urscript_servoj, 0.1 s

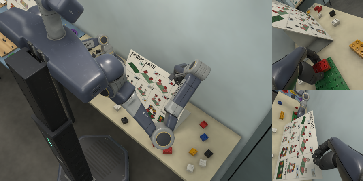R joints 78 56 -57 101 87 -100 -46, 403 -321 314, 0 0 -100, 50 87 0, 0, tips 15 42 123, 24 50 125, 7 51 124, -10 42 61, -22 40 55. L joints 61 24 -82 81 60 -75 -78, 393 113 35, 0 1 -100, -1 100 1, 25, tips 15 -26 124, 25 -66 125, 6 -67 125, -10 -42 56, -22 -42 51. Torso joints 684. Base. Camera -324 -727 1328, 44 41 -80, 68 -73 -1
servoj([1.3666, 0.9708, -0.9899, 1.7647, 1.5204, -1.7456, -0.8082]) # right
rq_move(255) # right
set_thumb([0.015, 0.042, 0.123]) # right
set_index([0.024, 0.050, 0.125]) # right
set_middle([0.007, 0.051, 0.124]) # right
set_ring([-0.010, 0.042, 0.061]) # right
set_little([-0.022, 0.040, 0.055]) # right
servoj([1.0665, 0.4223, -1.4255, 1.4180, 1.0432, -1.3137, -1.3595]) # left
rq_move(188) # left
set_thumb([0.015, -0.026, 0.124]) # left
set_index([0.025, -0.066, 0.125]) # left
set_middle([0.006, -0.067, 0.125]) # left
set_ring([-0.010, -0.042, 0.056]) # left
set_little([-0.022, -0.042, 0.051]) # left
set_torso([0.684])
set_base([0.000, 0.000, 0.0000])

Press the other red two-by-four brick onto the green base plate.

set_thumb([0.015, 0.043, 0.123]) # right
set_index([0.023, 0.048, 0.124]) # right
set_ring([-0.010, 0.042, 0.060]) # right
set_little([-0.021, 0.040, 0.055]) # right
servoj([1.0609, 0.4241, -1.4172, 1.4055, 1.0524, -1.3114, -1.3601]) # left
rq_move(226) # left
set_thumb([0.020, -0.059, 0.112]) # left
set_index([0.022, -0.049, 0.119]) # left
set_middle([0.005, -0.052, 0.118]) # left
set_ring([-0.011, -0.042, 0.056]) # left
set_little([-0.022, -0.042, 0.050]) # left
set_base([0.000, 0.000, 0.0001])
